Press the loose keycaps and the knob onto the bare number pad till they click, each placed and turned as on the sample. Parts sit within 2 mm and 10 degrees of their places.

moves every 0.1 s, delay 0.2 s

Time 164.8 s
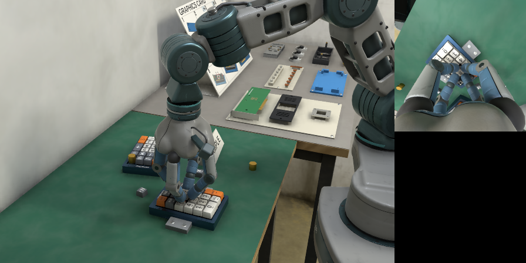C527 R494621421500600500407500536014t500483657i516500657m500516657r483500657e560533439

R505495498499500496500t500494500i507500500m500507500r493500500
R510493496497500491500t500494500i508500500m500507500r493500500
R510496496496500489500t500493501m500508501
R509500497496500490500
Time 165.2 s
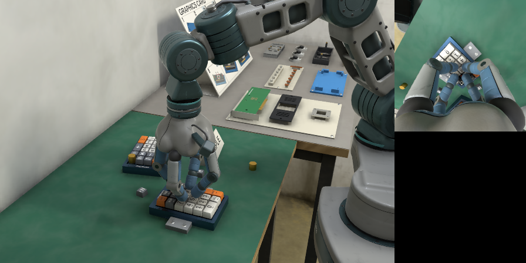C527 R495620420502600499407502536019t500481656i518500657m500519657r481500657e559533439

R506502498497500494500
R502503500r499500500
R500505500
R498506501
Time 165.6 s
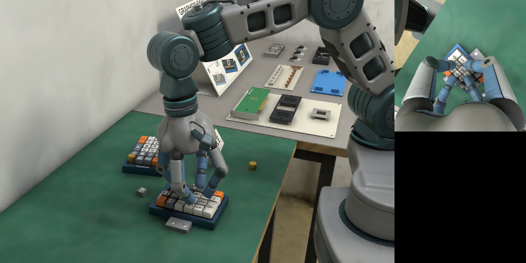C527 R499620419515599494408516536033t500474657i526500657m500526657r474500657e555535441

R497508501
R497511501
R499510500m500505502
Rm500508504
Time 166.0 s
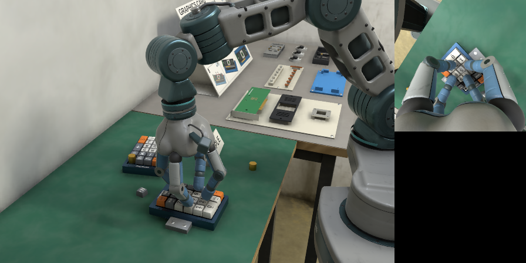C527 R497621419515599494408516536028t500474657i526500657m500521655r474500657e554535441

Rm500510505
Ri501500501m500512506
R502506499m500513506
R504498499m500514507
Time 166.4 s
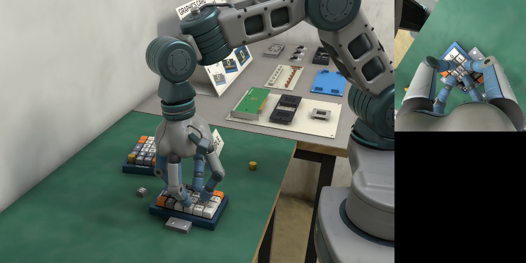C527 R497622419514599494408515536027t500474657i526500657m500520654r474500657e554535441

R505490498m500515507
R503491499m500514505
Rm500502501
Rm500494498
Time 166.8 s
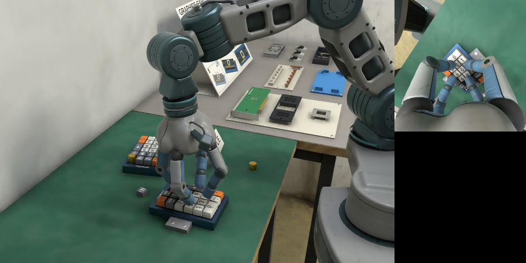C527 R498620419515599494408516536037t500474657i527500658m500530659r474500657e554535442

Rm500492497
hold
R500502500
R500503500
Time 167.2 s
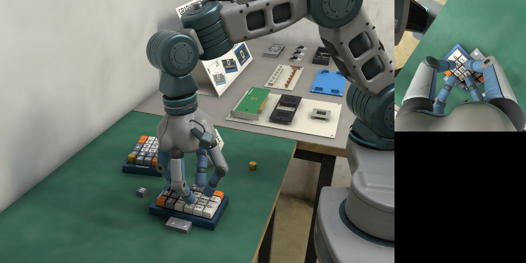C527 R499619419515599494408516536036t500474657i527500658m500529659r474500657e555534442

R500503500
R499504500
R499506500
R498509501
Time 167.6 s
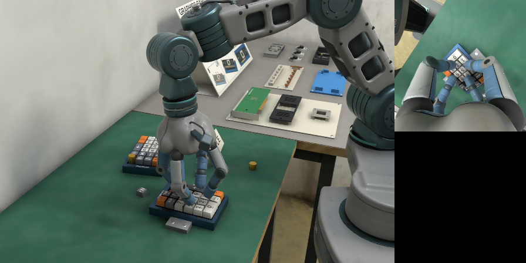C527 R499620419515599494408517536034t500474657i527500658m500527658r474500657e554535442

R498512501
R499512500
Rm500506503
Rm500509505
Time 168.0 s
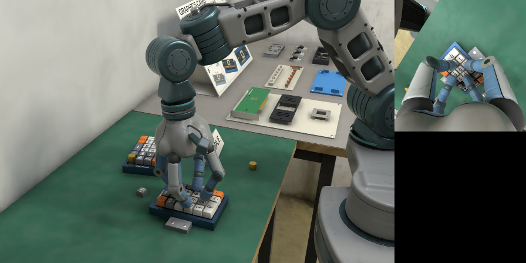C527 R497622420514599494408515536028t500474657i527500658m500521654r474500657e553535442

Ri499500499m500510505
R502507499t500504500m500506505r504500500
R499500502500499497500m500504504
R493492506501499496500t500504500
R479488514503500495500t500504500i499500500m500501503r499500500
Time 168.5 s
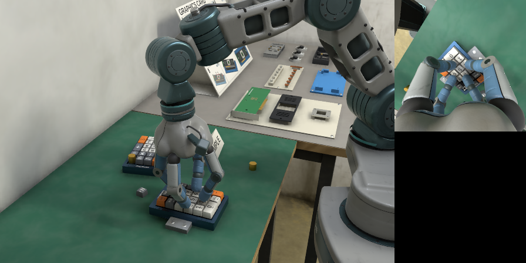C527 R497622420514599494408515536025t500476657i527500657m500520654r475500657e553535441

R468488521505500494500t500504500i501500500m500497501
R467493520506499494500t500504500i501500500m500496500
R473498517506499495500t500504500m500495500e469524496
R477499514506499495500t500504500m500495500r499500500
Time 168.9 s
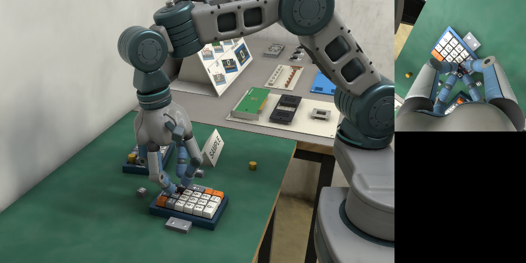C527 R487617426521598499409520536021t500481657i527500657m500521658r475500657e544538443

R478500513506500495500t500504500m500495500
R475503514506499494500t500505500m500495500
R473507517508499494500t500505500m500495500
R478510514507499495500t500505500m500495500
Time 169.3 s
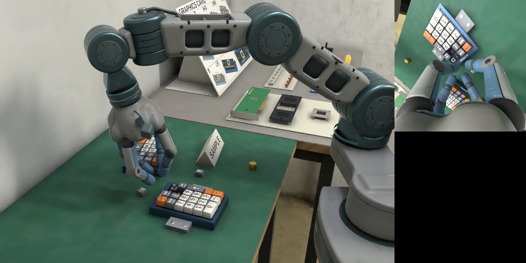C527 R477617433529595507410524537011t500485657i528500657m500516657r474500657e531551442

R487511508505499496500t500505500m500495500
R495507504t500505500m500495500
Rm500495500
Rt500502499i495500499m500496498r505500499
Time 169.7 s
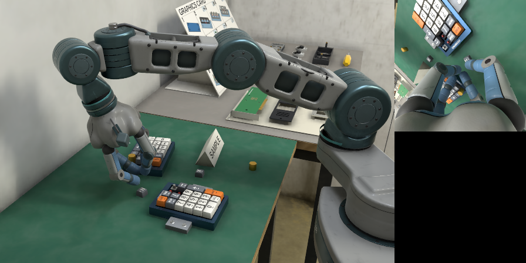C527 R470621438535592515412528538001t500491657i528500657m500511658r474500657e517563443

Rt500502499i497500500m500496499r503500500
Ri496500500r505500500
Rt500502500i497500501r504500501
Ri496500500r504500500
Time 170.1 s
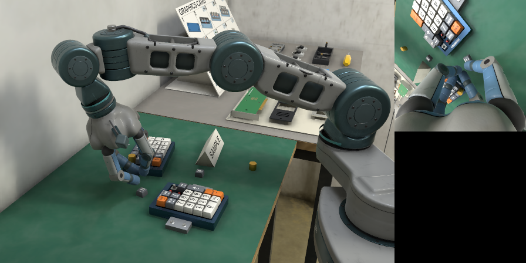C527 R470621438536592516412528538000t500492658i525500657m500509658r477500657e516564443

R500501499i496500500r505500500
R504506494i495500500r505500500
R508512489i496500500r505500500
R508511489i496500500r505500500
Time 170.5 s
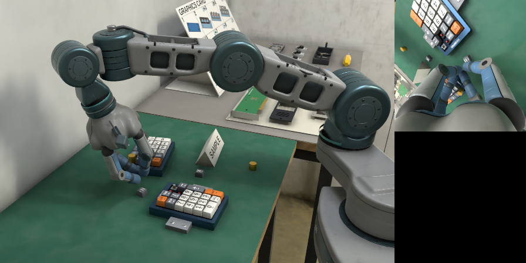C527 R470622438536592516412528538000t500493659i521500657m500509659r482500657e516564443

R505507493i495500500r505500500
R502505497r506500500
R500505499i495500500r507500499
R496504502i496500501r508500499
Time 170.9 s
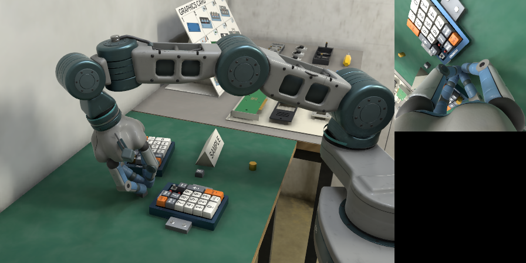C527 R472626434536592516412527538000t500492659i516500657m500509659r485500658e518565441

R492504504i496500500r509500498
R489504505i495500500
R489504505i495500500
R493501503i494500500
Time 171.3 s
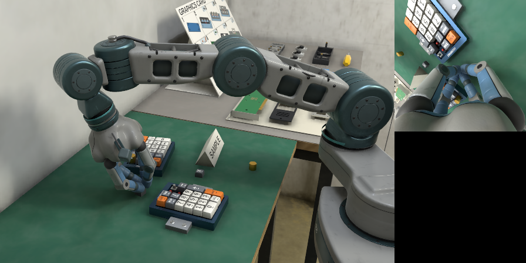C527 R470626435536592516412528538000t500492659i513500658m500508659r487500660e517566441

R497499502t500495499i500500499m500504499r501500497
R499496501t500484499i514500498m500515498r489500497
R500492500t500484500i514500498m500516498r488500497
R500493499500501502500t500487499m500513499
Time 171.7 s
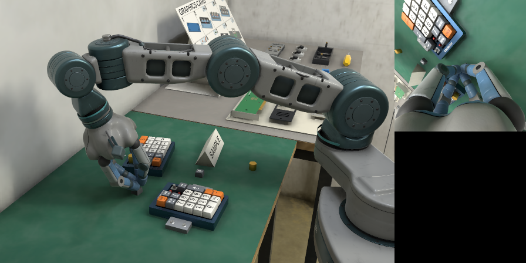C527 R468625436536592516412528538002t500490658i513500659m500511659r486500660e514566441

R500496500499502505500i505500500
R499497500498505510500t500498499e517491507
R499497500496508515500
R500499501494510519500
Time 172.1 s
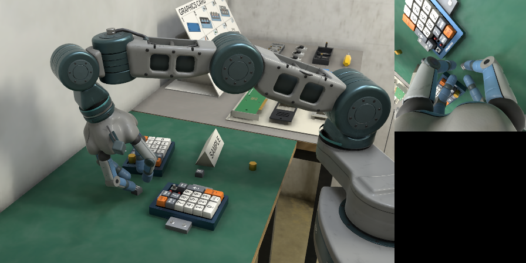C527 R468623436533593515411525539031t500475658i526500657m500525657r476500657e516565442

R500501501493511520500
R501502500493509515500
R500502500495505510500
R500501500497502505500
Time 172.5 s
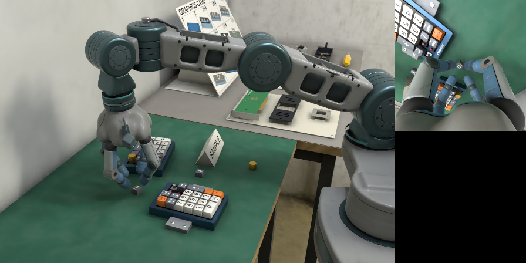C527 R467623436506600504414504552032t500474657i526500657m500526657r475500657e529565446

hold
hold
hold
R503511501500497500500i499500500m500499500r501500500
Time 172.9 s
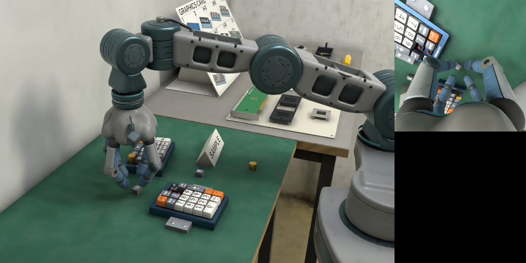C527 R467623435500600500416500554032t500474657i526500657m500526657r475500657e535567447

R505520501500493500500t500503499i494500498m500495498r506500498
R504518501t500504500i495500500m500496500r505500500
R501509501500498500500t500510500m500496500
R500503500t500504501i497500501m500497501r503500501
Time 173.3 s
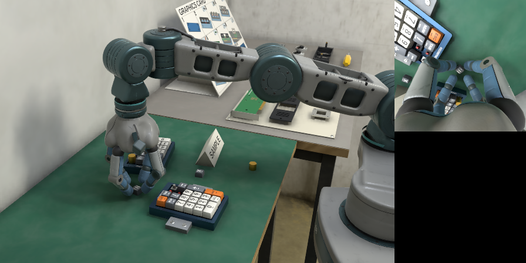C527 R468628436500600500413500550031t500475657i525500657m500525657r476500657e536571447

Rt500504500i496500500m500496500r504500500
Rt500503500i495500500m500496500r505500500
Rt500501500i498500500m500498500r501500500
Rt500504498i496500498m500496498r504500498
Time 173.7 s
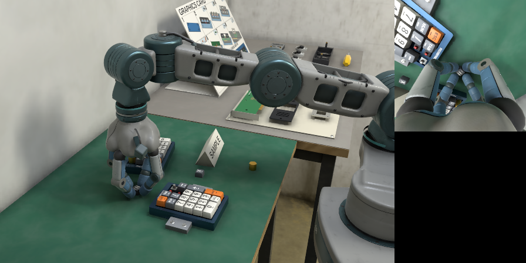C527 R468630436500600500412500548019t500482657i519500657m500519657r482500657e536573448

Rt500506497i492500496m500492496r509500496
Rt500508496i489500494m500489494r512500494
Rm500490495
Rr509500495
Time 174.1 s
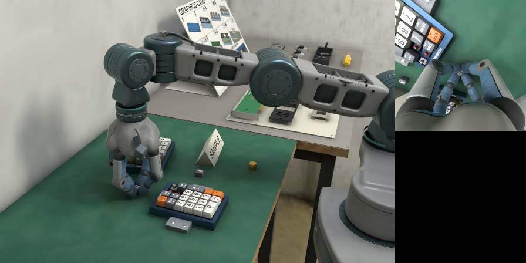C527 R468630436500600500412500548012t500485656i516500656m500517656r485500656e536573447

R501496500500497500500m500491496
R501491500500493500500
R503485499500484500500
R505482497500473500500
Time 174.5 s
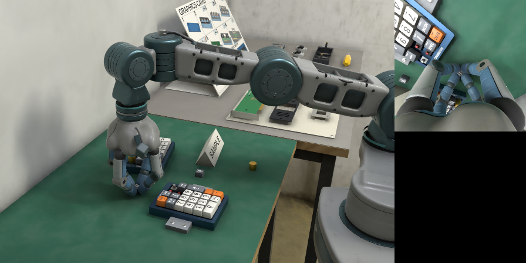C527 R468629436500600500411500546012t500485656i516500656m500516656r485500656e536573448

R509480496500463500500
R514480494500457500500
R519485492500455499500
R523491491500454499500
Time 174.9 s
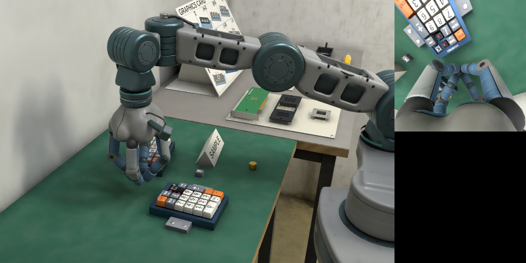C527 R471621434499600500400499503011t500485656i516500656m500516656r485500656e536566448

R523497491500454499500
R522502492500454499500e511501496
R518505492500457499500e510503495
R514506494500463499500e510503495
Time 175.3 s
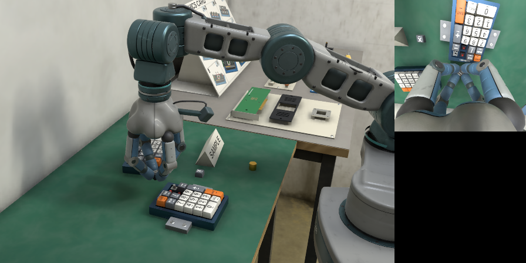C527 R481617431499600500421499439011t500485656i516500656m500516656r485500656e540562448

R509507496500473499500e507505496
R505506498500483499500e505504497
R502504499500492499500
hold
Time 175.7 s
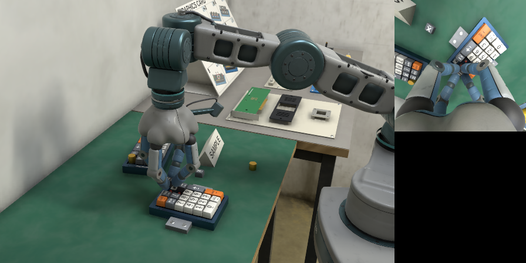C527 R486620429499600500459500409011t500485656i516500656m500516656r485500656e545564446

R500500500500500500500
hold
R500500501500500500500t500504498i493500497m500493497r507500497
R500501501t500501499i498500499m500498499r502500499
R501503501t500499500i501500500m500501500r499500500
Rt500497500i503500500m500503500r497500500
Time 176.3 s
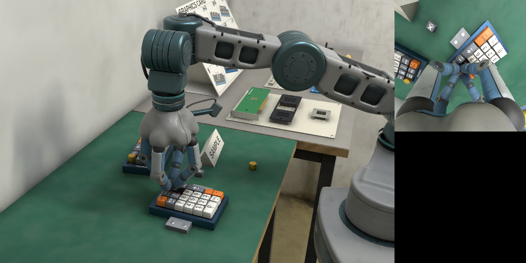C527 R486621429500600500464500407012t500485656i516500656m500516656r485500656e545564445

Rt500496500i504500500m500504500r496500500
R500499500t500497500
R500498500t500494500i506500500m500506500r494500500
R505495498498500496500t500493501i506500501m500505501r493500501
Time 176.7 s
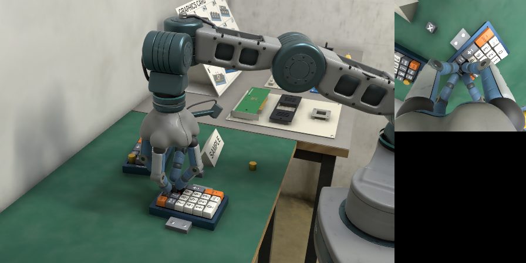C527 R487621429500600500464500407018t500482656i519500656m500519656r482500656e545565445

R509493496496500491500m500505501
R510495495496500489500t500496501i504500501
R509499495496500490500r498500500
R506502497498500494500
